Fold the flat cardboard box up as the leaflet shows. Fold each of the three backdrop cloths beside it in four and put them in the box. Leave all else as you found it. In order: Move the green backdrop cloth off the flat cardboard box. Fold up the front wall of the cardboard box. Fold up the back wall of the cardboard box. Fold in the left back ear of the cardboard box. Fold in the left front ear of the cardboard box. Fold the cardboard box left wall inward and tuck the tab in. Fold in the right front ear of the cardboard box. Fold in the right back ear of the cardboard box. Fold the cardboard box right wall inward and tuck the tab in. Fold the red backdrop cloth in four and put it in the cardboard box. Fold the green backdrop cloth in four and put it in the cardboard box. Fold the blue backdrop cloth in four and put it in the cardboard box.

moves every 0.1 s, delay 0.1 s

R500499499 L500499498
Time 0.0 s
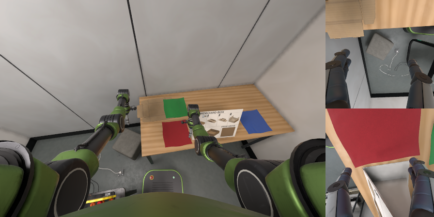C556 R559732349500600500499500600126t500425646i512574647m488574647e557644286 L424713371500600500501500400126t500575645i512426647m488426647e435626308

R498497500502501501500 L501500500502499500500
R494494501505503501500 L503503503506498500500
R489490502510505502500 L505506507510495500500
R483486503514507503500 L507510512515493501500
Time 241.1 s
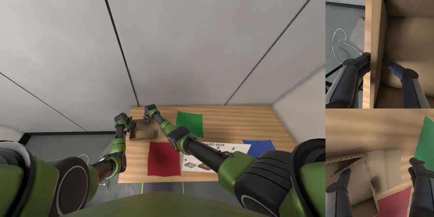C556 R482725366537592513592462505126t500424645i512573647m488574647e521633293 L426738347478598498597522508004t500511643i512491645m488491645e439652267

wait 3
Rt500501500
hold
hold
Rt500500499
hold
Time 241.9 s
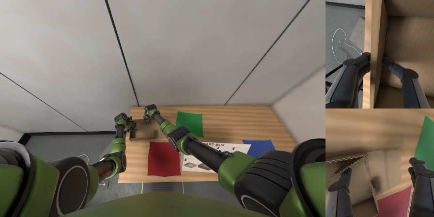C556 R482725366537592513592462505126t500425646i512573647m488574647e521633293 L426738347478598498597522508004t500511643i512491645m488491645e439652267

hold
hold
R500499499
Rt500499500
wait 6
R503498498t500509500i500492500m500491500
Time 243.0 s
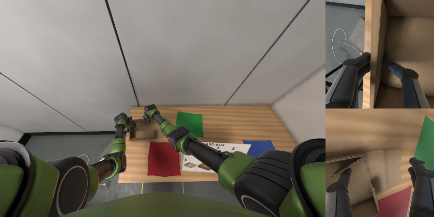C556 R482725366537592513592462505126t500425645i512573647m488574647e521633293 L426738347478598498597522508004t500511643i512491645m488491645e439652267

R505496496t500513500i500488500m500488500
R509494493499500501500t500512500i500489500m500489500
R512492492499500502500t500511500i500489500m500489500 Li500519489m500518490
R514491491498500503500t500512500i500489500m500489500
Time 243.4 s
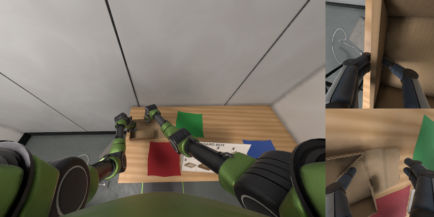C556 R484723364536592513593463505104t500439646i512560647m488560647e524637289 L426738347479598498597522508004t500511643i512491645m488491644e439652267

R515491491498501503500t500512500i500489500m500489500
R516491491497501504500t500511500i500489500m500489500
R517491491496500505500t500511500i500489500m500489500
R517491493495500507500t500511500i500489500m500489500
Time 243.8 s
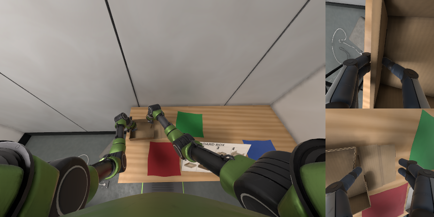C556 R488721362533594510594467505080t500451646i512548647m488548647e528641285 L426738347479598498597522508004t500511643i512491645m488491644e439652267

R518492493494500508500t500503500i500498500m500498500
R519493494494500509500t500511498i500492499m500492499
R519494493494499510500t500502500i500499500m500499500
R519497493495499510500t500510499i500492499m500492499
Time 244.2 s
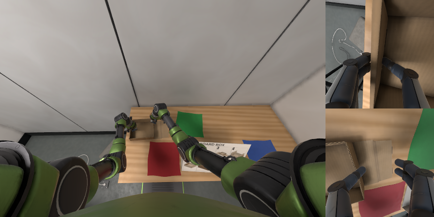C556 R494718359523597504597477508059t500463645i512539646m488539646e536645282 L426738347479598498597522508004t500511643i512491645m488491644e439652267

R519499493497500511500t500498500i500499500m500499500
R519501493498500511500t500498500
R519503493499500511500
R519505493499500511500
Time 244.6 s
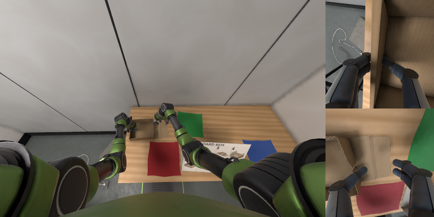C556 R500718357511599501599489509059t500462645i512538646m488538646e541648278 L426738347479598498597522508004t500511643i512491645m488491644e439652267

R518507494499500511500 L500504498499500500500
R518509494499500511500 L500504498500500498500
R517509495499500511500 L500503498500500495500
R517510495499500512500 L499502498500500494500
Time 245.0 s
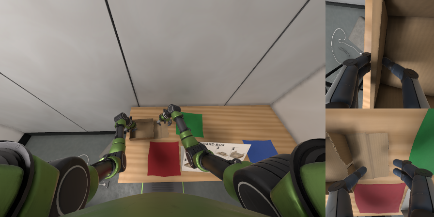C556 R505721355498600500600502509059t500461645i512538646m488538646e546649275 L426738347481598498598519508004t500512644i512491645m488491644e438652267

R516510496499500514500 L499502498500500493500
R514511497499500515500 L500501498500500492500
R513511498499500515500 L500501498501500492500
R511510499499500515500 L500500498501500492500
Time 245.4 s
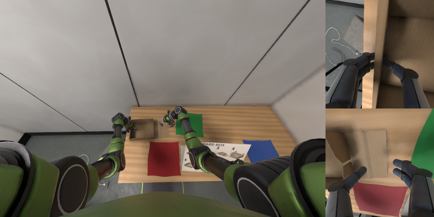C556 R509725354482598499598518509059t500461645i512538646m488538646e550650274 L426738347489599499599511508004t500512644i512491644m488491644e437651268

R510510499499500515500 L500500498501500492500
R509510500498500515500 L500499498500500492500t500488495i500518490
R508509500499500514500 L499499499500500493500
R506508500499501513500 L499498499501500493500
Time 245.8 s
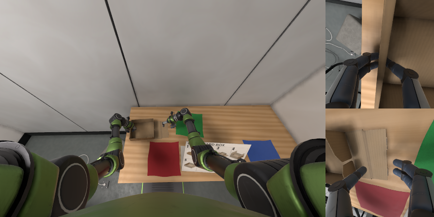C556 R512728354466594497594534508059t500461645i512538646m488538646e553649277 L426738347498600499600502508004t500513644i512492644m488492644e435651269

R504506499499501510500 L499498499501500493500
R502504500 Lt500486494i500516491
R501501499500500503500 L500498499500500497500
Lt500485494m500515492
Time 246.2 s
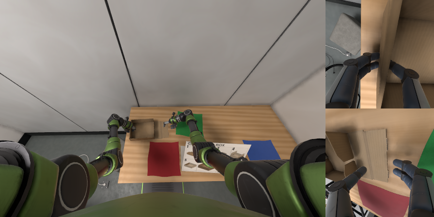C556 R512729354458591496590542507059t500461645i512538646m488538646e554648280 L426738346505600500600495508004t500514645i512493644m488493643e434650270

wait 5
R500500498 L500500498
hold
hold
hold
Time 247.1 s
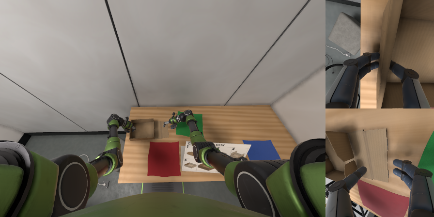C556 R512730354458591496590542507059t500461645i512538646m488538646e554648279 L426738346505600500600495508004t500514645i512493644m488493643e434650270

Lt500484493i500515492m500514492
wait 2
R500501499 L500499499500500497500
R500503499 L500498499501500494500
R499504499 L499498499501500492500
R499504499500500501500 L499499499501500491500
